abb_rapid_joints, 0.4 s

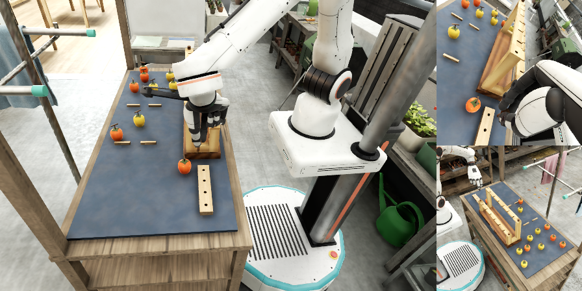R joints -30 16 106 -57 102 111, 485 119 1006, 0 1 -100, -26 -97 -1, 3, tips 22 54 176, 34 76 178, 9 80 178, -14 60 80, -31 59 72. Torso joints 541. Base. Camera 536 713 1484, -14 -75 -64, -99 14 6
MoveAbsJ [-29.7,16.4,106.5,-56.7,102.3,111.4], vmax, fine, tool0;
g_MoveTo 2.7;
Set_thumb [22.2,53.9,176.0];
Set_index [33.6,76.0,177.7];
Set_middle [9.3,79.9,178.1];
Set_ring [-14.0,60.0,79.6];
Set_little [-31.1,59.4,72.0];
Set_torso [541.4];
Set_base [0.0,0.0,0.0];

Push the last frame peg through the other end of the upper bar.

MoveAbsJ [-22.3,9.3,106.0,-63.2,108.3,99.5], vmax, fine, tool0;
g_MoveTo 0.0;
Set_thumb [22.2,69.8,170.8];
Set_index [31.7,68.7,175.0];
Set_middle [8.7,70.3,173.6];
Set_ring [-14.2,60.4,79.6];
Set_little [-30.4,59.1,72.2];
Set_base [0.0,-0.1,0.0];
